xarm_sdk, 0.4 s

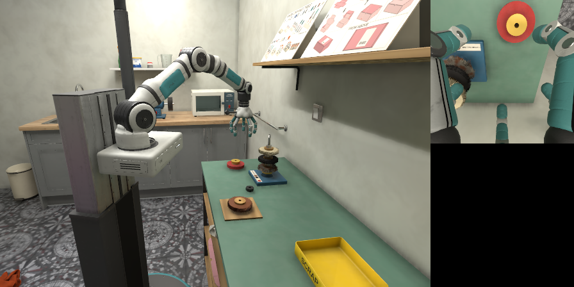R 414 581 1062, 0 1 -100, 57 82 1, 122, tips 0 -69 147, 65 -21 147, 41 55 147, -41 55 147, -66 -21 147. Base. Camera 493 -767 1413, -17 94 -30, 98 18 0
arm.set_servo_cartesian([413.6, 581.1, 1062.2, 179.6, -0.2, 145.2])
arm.set_gripper_position(653)
arm.move_thumb(0.0, -69.2, 146.5)
arm.move_index(65.1, -20.9, 146.9)
arm.move_middle(40.6, 55.4, 146.9)
arm.move_ring(-40.6, 55.1, 147.0)
arm.move_little(-65.7, -21.1, 147.0)
base.move(0.0, 0.0, 0.0)

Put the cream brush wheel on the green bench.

arm.set_servo_cartesian([492.3, 527.6, 1115.5, 179.7, -0.1, 139.6])
arm.set_gripper_position(656)
arm.move_thumb(0.0, -69.5, 146.5)
arm.move_index(65.3, -21.2, 146.7)
arm.move_middle(40.6, 55.3, 146.7)
arm.move_ring(-40.6, 55.0, 146.9)
arm.move_little(-66.1, -21.2, 146.9)
